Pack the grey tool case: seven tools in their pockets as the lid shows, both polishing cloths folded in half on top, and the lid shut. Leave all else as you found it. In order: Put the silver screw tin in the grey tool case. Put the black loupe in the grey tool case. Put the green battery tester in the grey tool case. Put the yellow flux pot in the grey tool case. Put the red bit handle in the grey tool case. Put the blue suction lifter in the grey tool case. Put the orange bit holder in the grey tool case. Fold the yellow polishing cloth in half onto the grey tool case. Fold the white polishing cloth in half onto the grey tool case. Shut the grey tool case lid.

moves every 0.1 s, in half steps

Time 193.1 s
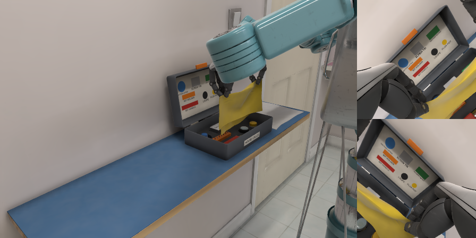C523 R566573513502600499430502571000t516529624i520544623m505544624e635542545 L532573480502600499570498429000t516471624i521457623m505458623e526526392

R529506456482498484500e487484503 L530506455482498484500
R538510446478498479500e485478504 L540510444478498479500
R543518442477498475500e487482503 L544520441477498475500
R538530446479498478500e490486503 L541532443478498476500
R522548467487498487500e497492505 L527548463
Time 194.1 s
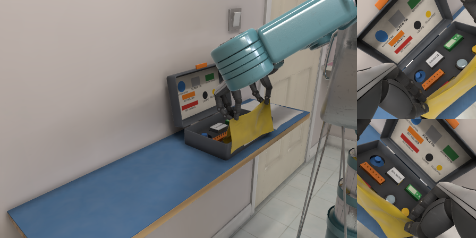C523 R570591504517597485430523568000t516529624i520544623m505544624e633539545 L537591470516597484570477432000t516471624i521457623m505458623e528530390

R448534550513500515500 L448536550514500514500
R454536548514500514500 L451534548514500514500
R459536541514500514500 L459534541514500514500
R462534536511500514500 L462534536513500513500
R464534532511500514500 L465536533513500513500
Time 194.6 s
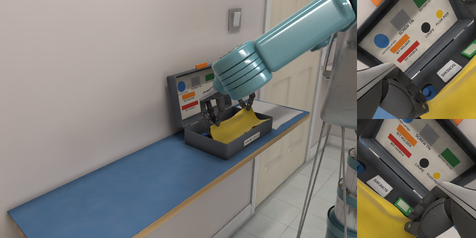C523 R558600517505600496428506570000t516529624i520544623m505544624e633541544 L524600482505600496572494430000t516471624i521457623m505458623e530536395

R467534532513500513500 L467536532514500514500e508518516
R472530528513500513500 L473532527513500513500
R478524523509500511500 L476524522509500511500
R487514513505500506500 L487514513505500506500
R495504504503500503500
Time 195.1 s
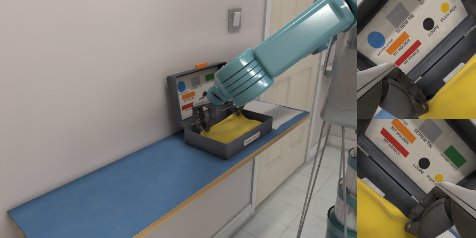C523 R551607523496600505428494570000t516529624i520544623m505544624e632543541 L517607489495600504571506430000t516471624i521456623m505458623e532540399

hold
hold
hold
R502500499t501514496i500494497m499499498 L502500499t501485496i499506497m500499500
R503496497t500505499i501508502m499511501 L503496497t500494498i500492501m499487502
R505494496t499495501i502523503m499523502 L505492496t499505500i501477503m499473504
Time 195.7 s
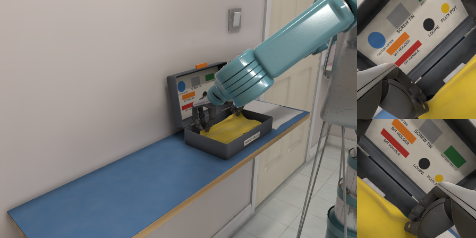C523 R551607523495600505428493569000t516530623i520545624m504546624e632543541 L518607489495600505572507430000t516470624i521455624m504454624e532540399

R506490495t499490501i501526502m500526502 L506490495t499510501i500476503m500473502
R509482492i500522500m500518500 L508484491i500478501m500481500
R513476494m500510499 L512476493
R533474512499500498500m500504500 L530474514499500498500
R553478534497502497500i500501500 L550476542
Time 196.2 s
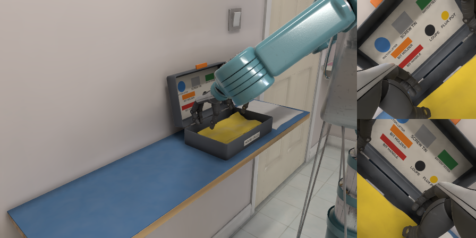C523 R553603522495600505428493569037t515521624i521573625m504572625e635542544 L520603487495600505572507431037t515479625i521428626m504427625e531539398

R573484551e563486562 L571480558497502497500
R582486557497500497500e576482565 L581480561497502497500
R586486559497500497500e583480561 L583480561497502497500
R586486558e588478554 L583480561497500497500e517524581
R588486560499502498500e590474548 L583482561e523522585
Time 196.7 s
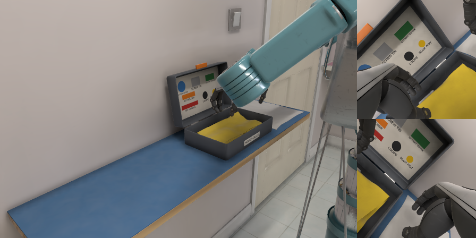C523 R576598537497600503429496570038t515520624i521573625m504574626e654538559 L541597503498600502571503430038t515480625i521427625m504427625e535546415

R585482560497502497500e593470541 L583480561497500500500e530520584
R583480561e594464537 L583480561499502498500e537518586
R583480561e596460530 L583478561499502498500e541514585
R583480561499500498500e599456523 L583480561e547510586
R582478562e599452514 L583480561499500498500e551504585
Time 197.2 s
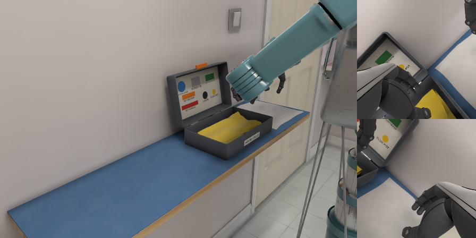C523 R598593552498600502429497571038t515520624i521573625m504574626e680528568 L563592519499600501571501429038t515480625i521427625m504427625e544550437

R579480559 L581484558e553500578
R571484553499500498500 L575488550
R556490540497502497500 L560492536
R538494528 L542496523
R520498515 L522500511
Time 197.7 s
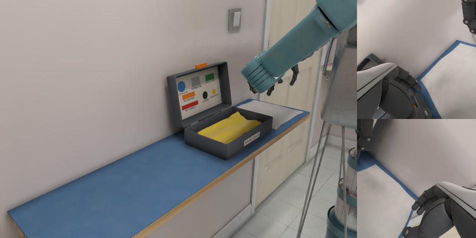C523 R613589564499600500430499571038t515520624i521573625m504574626e699519568 L579589530500600500571501429038t515480625i521427625m504427625e556550453

hold
hold
hold
R500500500
R498502501t500497500i500503501m500502500 L498502501t500502500i500498500m500498500
R495518507t500496500i500504501m500504500 L494518505t500504500i500496500m500496500
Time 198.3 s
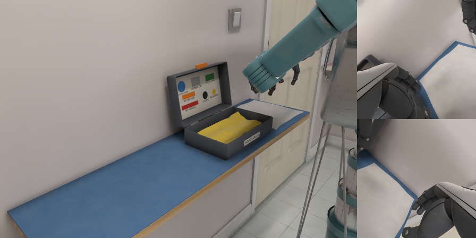C523 R615589565499600500430499571041t515519624i521575626m504574626e700518568 L581589531500600501571501429040t515481625i521426625m504426625e557551453

R490538510 L490538510
R484560518i500502500 L484560515
R478574523 L481574521500502500500
R476584527 L478584523e513506503
R476584527500502500500 L479584522500502500500
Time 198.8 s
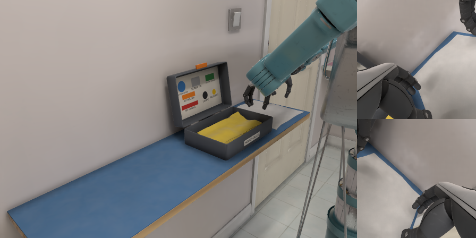C523 R610607571500600500430500571046t515517624i521577626m504577626e693526567 L576607536499600500570500429046t515484625i521423625m504423625e560553452

R479572522e462532495 L484572518
R486556514 L490560513
R491536508 L494540508
R497524503 L497524503e502496506
R498516501 L498514501e494490508
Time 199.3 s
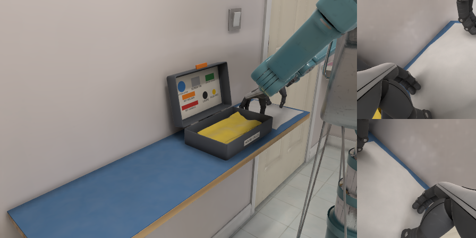C523 R607618573500600500430500572046t515517624i521577626m504577626e687532566 L574619538500600500570500428046t515484625i521423625m504423625e564554454

R500512500 L498510501e495490507
R500508500 L498508501
hold
hold
R498508501t501504500i500496500m500498500 L497508503t501495500i500503500m500502500
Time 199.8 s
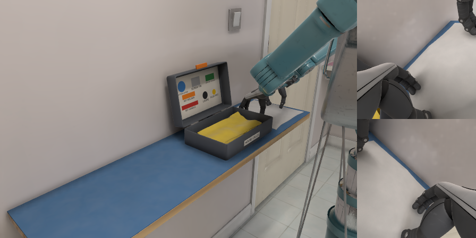C523 R607619574500600500430499572046t515516624i521577626m504577625e686533566 L574619539500600500570500428046t514485625i521423625m504423625e563552455

R497508503t501506500i500494500m500495500 L495508504t501493500i500505500m500504500
R495508507 L494508505t501497500i500505500m500504500
R495508507t501502500i500493500m500495500 L492508506t501498500i500505500m500504501
R494508508i501493500m500495500 L492508506i500505500m500504501
R494508508i501493499m500495500 L492508506t501498500i500505500m500505500
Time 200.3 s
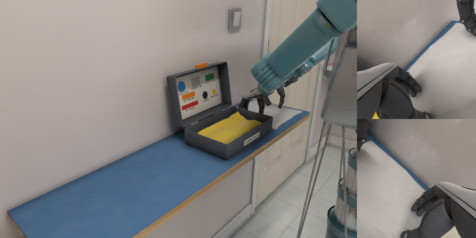C523 R606619575499600500430499572042t515513625i521570626m504570625e685533566 L573619540500600500570500428044t514488625i521429625m504430625e563552456

R495508507t500502499i500493499m500495500 L492508506i500505500m500505500
R494508505t500502500i500494500m500495501 L492508506t501498500i500505500m500505500
R495508507m500495500 L492508506i500505500m500504500
R495508507i500495500m500495500 L492508506t501497499i500505500m500504500
R495508507i500495500m500495500 L492508506i500504500m500504500
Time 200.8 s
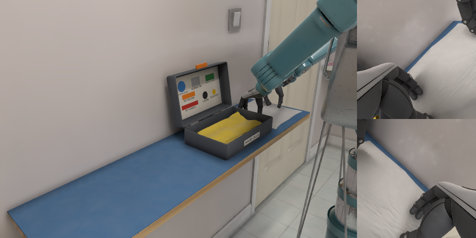C523 R604619577500600500430499572037t515509625i521561625m504561625e684533566 L571619542500600500570500428038t514491624i521438625m504438625e564551457

R495508507t500504500i500495500m500495500 L492508506t501497500i500504500m500504501
R495508507i500495500m500495500 L492506506i500503500m500504500
R495508507i500495500m500495500 L492506506i500503501m500504501
R495508507i500495500m500495500 L492506506i500503501m500504501
R495508507i500495500m500495500 L492506506i500503501m500504501
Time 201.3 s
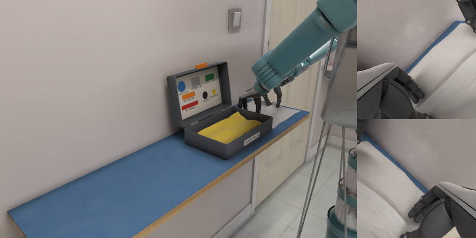C523 R603619578500600500430500572030t515508625i521553625m504554625e683533566 L570619543500600500570500428031t514492624i521446625m504446625e564551458

R495508507i500495500m500495501 L492506506i501504501m500504501
R495508507i500496499m500495500 L492506506i501503500m500504500
Rt501508500i500499500m501500500 Li500504500m500504501
R498506501t501516499i500495498m500499499 L496504501t501489499i500501499m501500500
R498504501t502524497i499491496m500497498 L497502500t501480498i499506498m500502499
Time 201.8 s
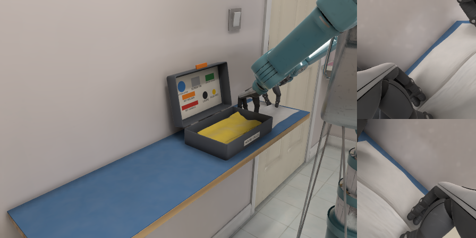C523 R602619579500600500430500572021t514511625i521546624m504548624e682533566 L569619544500600500570500428020t515488624i521453624m504452625e564550459

R498502501t502530495i499488494m500494497 Lt501474496i499511495m500505497
R500498503t502526495i499491496m501493498 L498498501t501477496i498512495m500506497
R501496502 L500494500t501484497m501506498
R501494502t501515497 L500492500t501486497i497506497
R500494500t502516496i500493496m500498499 L500494500t501485496
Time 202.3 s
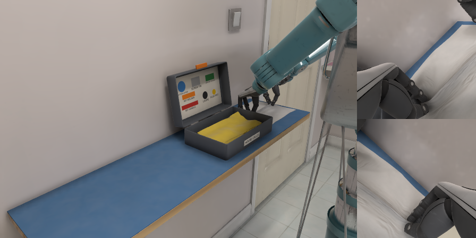C523 R602618579500600500430500572000t515528623i519541622m505542623e682532566 L569618544500600500570500428000t516472623i523459622m505457623e564550459

Lt501484496
Rt502516495
Rt501516495i498493496
Lt501484495
hold
R502488499i497493497 L500488500e486492501
R503464497 L502464499e471480503
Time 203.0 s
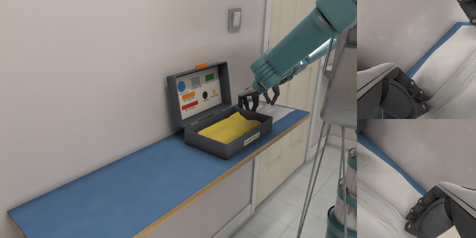C523 R602617579500600500430500572000t516530623i523542622m505542623e683532566 L569617544500600500570500428000t516471623i523457623m505457623e563549459

R506436495500498500500 L503436495e460472502
R510410490 L508410491e460470499
R514396486 L513396487499498498500e463470499
R515390487500498500500 L514390486e470468504
R515392487 L514392486500498500500e475468507
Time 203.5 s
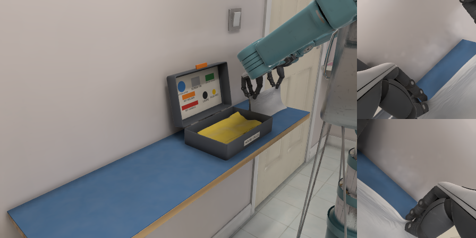C523 R604597577499600500430499571000t515530623i523541622m505542623e691521570 L571597542500600501570500429000t516471623i523457623m505457623e553542459

R514394486499496498500 L513394487500498500500e480466514
R513408487 L510410490
R509432492 L506432492497498500500
R505460496 L506460495
R502484499 L503482497
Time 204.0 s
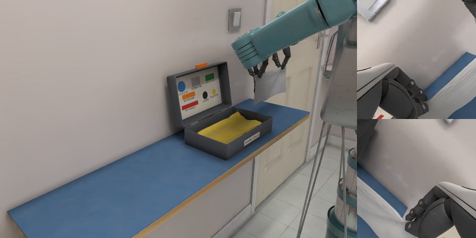C523 R607574574500600500428500570000t515530623i523541622m505542623e696512571 L574574539500600500571500430000t516471623i523457623m505457623e550535462

L500496500500500500500
hold
hold
hold
hold
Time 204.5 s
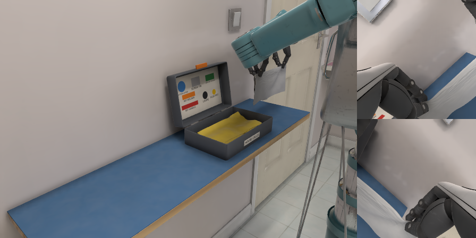C523 R607573573500600500428500570000t515530623i523541622m505542623e696512571 L574573539500600500571500430000t516471623i523457623m505457623e550535462

hold
hold
hold
R489500480499500498500e481498505 L491500479499500498500
R477500456496500495500 L476500455496500495500
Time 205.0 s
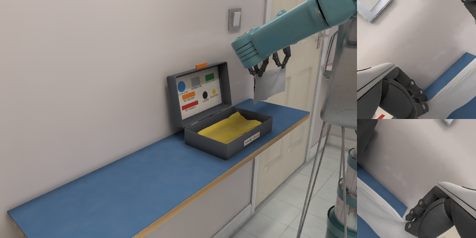C523 R607573572500600500428500570000t515530623i523541622m505542623e695512571 L574573538500600500571500430000t516471623i523457623m505457623e549536461

R465500428494500492500 L463502429494500492500
R458500410492500491500 L458502410491500492500e447506429
R455502400491500492500 L455502400491500492500e444504419
R453502399491500492500 L453502399490500490500e448502411
R453502399491500489500 L453504399490500490500e454500406
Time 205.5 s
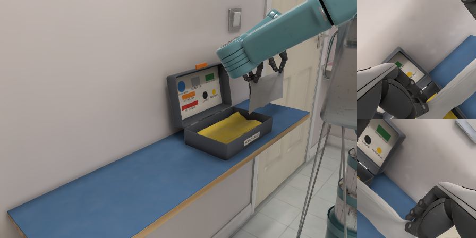C523 R597574550507599493429510569000t515530623i523541622m505542623e675516572 L563574515508599493571490430000t516471623i523457623m505457623e536538442

R453500399491500489500 L453502399490500490500e459494402
R457502396490500490500 L455504395490500490500e463492398
R460502394490500490500 L457504393490500490500e470486393
R460504394490500490500 L460504394490500490500e476478388
R460504394491500492500 L460504394490500490500
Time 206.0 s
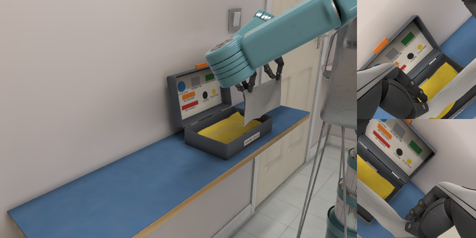C523 R587574525515598485430521568000t515530623i523541622m505542623e648522565 L553574490515598486570479432000t516471623i523457623m505457623e527535414

R461510395491500492500 L461510395490500490500
R465518400492500491500e419520439 L462518399491500492500
R473536419495498494500 L471534420493500495500
R479552445 L477552446
R475560485501500504500 L475560485501500502500
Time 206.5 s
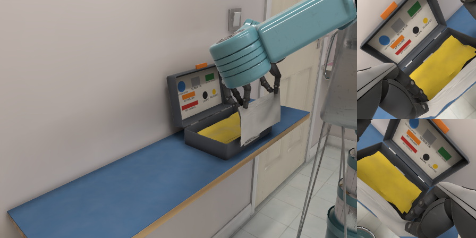C523 R577581499522595479432530566000t515530623i523541622m505542623e630528550 L544581465522595479568470433000t516470623i523457623m505457623e528528388

R464556516506500508500 L463558515506500508500
R453550541510500512500 L452550539510500512500
R446542554513500515500 L445540553514500514500
R444538558514500517500e499500498 L445538556514500514500
R447536556515500516500e496500495 L448538553514500514500
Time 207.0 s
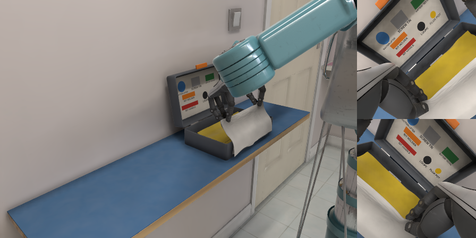C523 R565594509513598488430517569000t515530623i523541622m505542623e629531548 L531594475513598488570482431000t516470623i523457623m505457623e529533391

R452536549514500514500e496504493 L453536546514500514500
R459536541514500514500e497510490 L459534541514500514500
R462534539513500515500 L464534538515500516500
R465534536513500515500 L464534535515500516500
R470530532511500514500 L468530531513500513500
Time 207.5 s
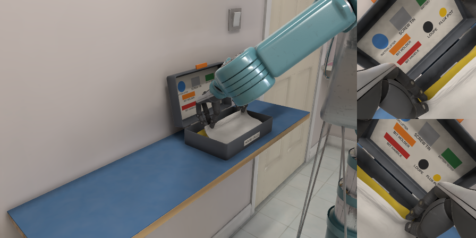C523 R554603520500600500429500570000t515530623i523541622m505542623e628534545 L520603486500600500571500430000t516470623i523457623m505457623e532539396

R475526526512498511500 L475524526510500510500e504512515
R484516515 L486514514
R495504507503500503500 L494506505503500503500
hold
R501500502
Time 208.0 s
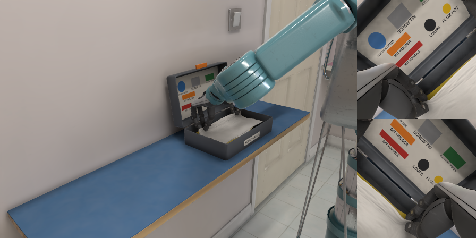C523 R550606523495600505428493570000t515530623i523541622m505542623e628536543 L517607489495600505571507430000t516470623i523457623m505457623e532541399

hold
hold
R502498499i497495497m500498499 L502498499t501485496
R503496497t501510498i498501500m500506501 L503494497t500494499i498496501m499491502
R505494496t500498500i499518503m499518502 L503492495t499512502i499476505m499474504
R505490493t500490501i500528503m500528503 L506490492t499524501i500458503m499458503
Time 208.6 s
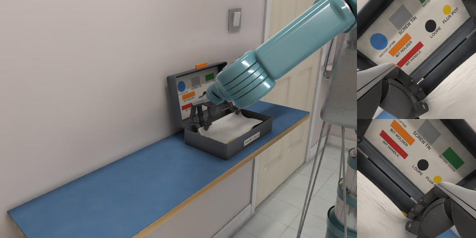C523 R551606523495600505428493570001t515532623i522546624m504549624e628536543 L517606489495600505571507430006t516470623i523451625m504447625e532541398

R508482491t500487501i500527502m500521501 L509484492t499526501i499465501m500468500
R512476493i499519500m500516500 L509474492500502500500i498475498
R523476507499500498500e513484525 L509466495497512503500m500491498
R538480521e526482538 L507460499495522504500
R552486532497500497500i500501500e541486547 L508454506494530505500
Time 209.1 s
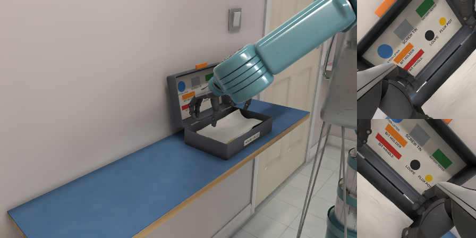C523 R557600525495600504428494569041t515519624i521574625m504574625e631533549 L519597487494600503564507423070t515496624i521411626m504412625e530537395

R562490538e552488548 L512452511492534506500
R567492538t500501500e558488548 L516452513494536508500
R567492538499500498500e561488546 L519452513494536508500
R567492538497500497500e563486542 L520454515494534508500
R567490538e564484538 L521454516495534509500
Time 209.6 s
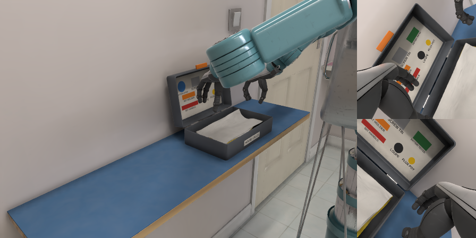C523 R573598534497600503428496570040t515519624i521574625m504575625e646530561 L523586490488599501539505408070t515496624i521411626m504411625e526530396

R567490538e566482537 L521454519496536508500
R567490538499500498500e568480532 L519454520496536508500
R566488539e570478528 L513452523496536508500
R566488539e573476526 L512452524498536510500
R566486539499500498500 L507452528498534510500
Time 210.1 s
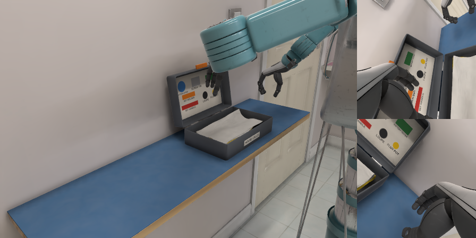C523 R592594544498600502428497569040t515519624i521574625m504575625e664524569 L527573497479598503504504400070t515496624i521411626m504411625e523523399

R566484539 L504450530498534510500
R564484538499500498500 L498448533498536510500
R564484538 L495448535500536510500
R567484538499500498500 L489446537500536510500
R567486538e580462500 L488446539500536510500
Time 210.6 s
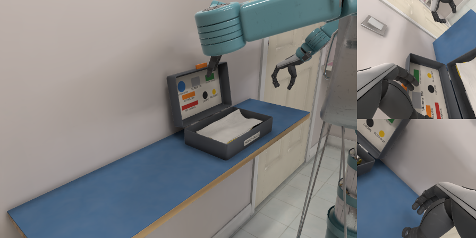C523 R609590554498600501428498569040t515519624i521574625m504575625e685518571 L526559506472596510472502404070t515496624i521411626m504411625e520516407

R567488538499500498500e577462494 L485446538502536512500
R565490535e577470486 L485450538503536510500
R560494529499500498500 L483458537503536510500
R550496524 L487470534505534509500
R538498518 L490488529505534509500
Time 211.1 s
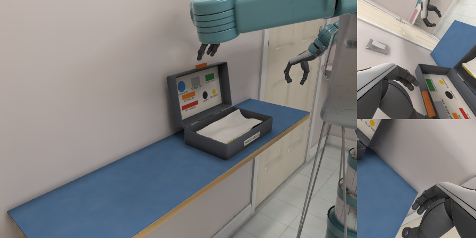C523 R624588562499600500428499569040t515519624i521574625m504575625e704510568 L522548516469593523443501418070t515496624i521411626m504411625e519511415

R526500513 L492504519505532509500
R514500507499500498500 L496514511504524507500
L497518505504516505500
L500512503501510502500
hold
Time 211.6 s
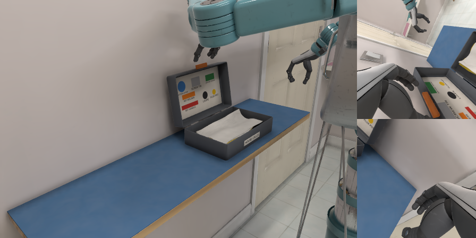C523 R627588563500600500428500569040t515519624i521574625m504575625e709509567 L521551518470591530430500429070t515496624i521411626m504411625e519514418

hold
L500500500
hold
Li500499500m500501500
Lt500504500i498495500m500512498
Lt500509500i496489500m501534482
Lt500514499i495486498m502540463
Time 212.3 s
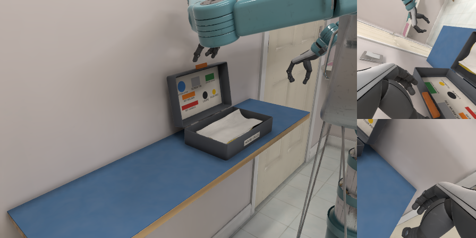C523 R627588563500600500428500569040t515519624i521574625m504575625e708509567 L521551518470591530430500429069t515500625i519405626m504426621e520514418

Lt500512499i496489498m502531458
Lm501513471
hold
Lm500501494
Lm500500496
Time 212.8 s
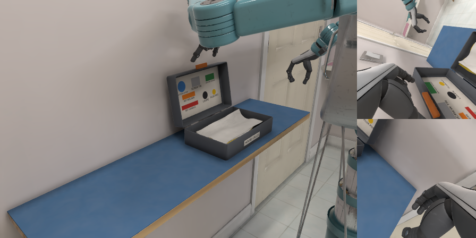C523 R627588563500600500428500569040t515519624i521574625m504575625e708509567 L521551518470591530430500429071t515512623i515394624m506457577e519514418

hold
hold
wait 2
L497516505t500493501i500508502
L492532509t500491501i500510502
L490538510t500492501i500509501
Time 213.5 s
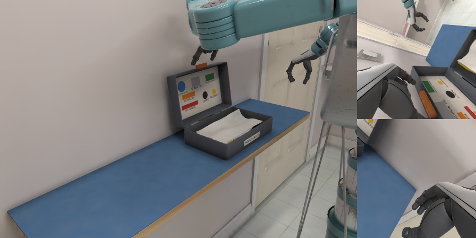C523 R627588563500600500428500569040t515519624i521574625m504575625e708509567 L520555519470591530430500429060t515505624i515403626m506457575e520515419

L491532508t500494500i500506500
L494518505t500495500i500505500
Lt500499500i500501500
Lt500493501i500507501m500500499
Lt500498500i500501500
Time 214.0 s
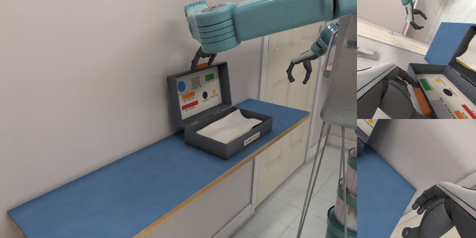C523 R627588563500600500428500569040t515519624i521574625m504575625e708509567 L519558520470591530430500429052t515499624i515408626m506457575e520517420

Lt500492500i500507500m500500499
Lt500498500i500502500
Lt500493500i500507500
Lt500490500i500510500m500500501
Lt500490500i500510500
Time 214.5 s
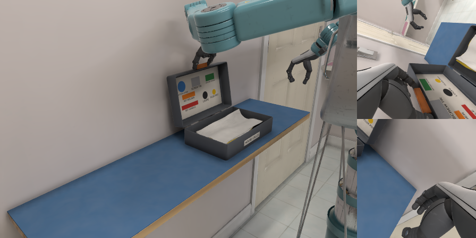C523 R627588563500600500428500569040t515519624i521574625m504575625e708509567 L519558520470591530430500429037t515489625i515417626m506457574e520517420

Lt500490500i500498500
L500500500t501493499i501508499m500500499
Lt501482497i501520497m500500497
Lt502474495i503531494
L511498491m500500497
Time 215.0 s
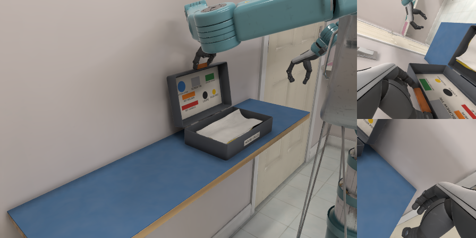C523 R627588563500600500428500569040t515519624i521574625m504575625e708509567 L519558520470591530430500429035t515487624i516419626m506456572e520517420

L527494476t502470494i503531493m501500497e496490473
L546496455m501500497
L565500437498500501500i502530493m500500497
L574510426
L577522424m500500497
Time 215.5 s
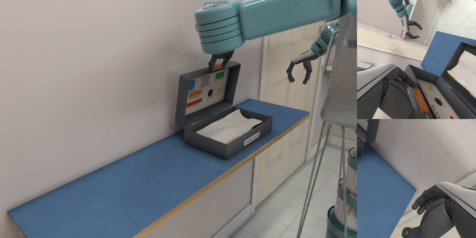C523 R627588563500600500428500569040t515519624i521574625m504575625e708509567 L534558506469590530430499428035t514487625i514419625m506456568e520516408

L576536425
L573548428m500500497
L568560432
R500500500 L560570438m500499498
L555580444
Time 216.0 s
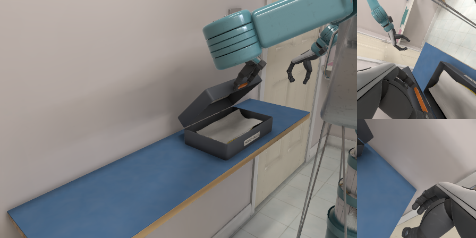C523 R627588563500600500428500569040t515519624i521574625m504575625e708509567 L552572489469590530430499428035t515487625i514419625m506456564e524520393

L546590452
L540596460
L529600469e522538482
L521594478e518536490
L511576486e516530497
